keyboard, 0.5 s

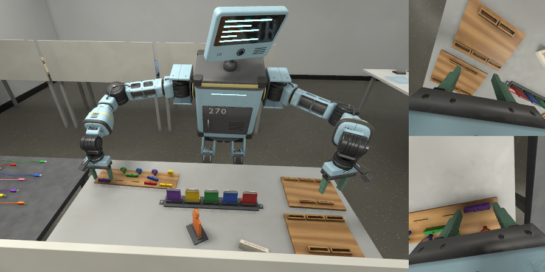R -501 778 800, 1 100 0, -100 1 7, 70. L 487 621 584, 0 100 0, -98 0 -22, 70. Base. Camera 816, 0 55 83, 100 -1 0

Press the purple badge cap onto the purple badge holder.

R> f14
